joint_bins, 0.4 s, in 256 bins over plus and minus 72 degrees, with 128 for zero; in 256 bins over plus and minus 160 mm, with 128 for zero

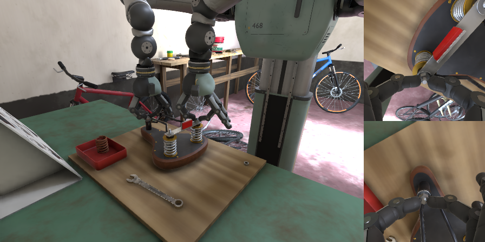R joints 102 51 -118 116 -71 -2 -6, 457 -269 89, 1 0 -100, -93 37 -1, 7, tips 0 -14 129, 23 79 144, 0 11 131, -23 79 144. L joints 106 -5 -113 99 -63 12 -50, 417 -92 117, -1 -1 -100, 44 -90 1, 8, tips 0 14 129, 23 -94 136, 0 -12 130, -23 -90 139. Torso joints 764. Base. Camera 891 248 368, -70 -59 -40, -65 76 0

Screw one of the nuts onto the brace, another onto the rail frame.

127 128 129 128 127 128 140 14 128 117 135 128 129 128 128 146 139 128 129 128 135 125 120 129 138 133 66 0 128 126 126 128 129 129 128 130 127 128 126 127 128 128 128 128
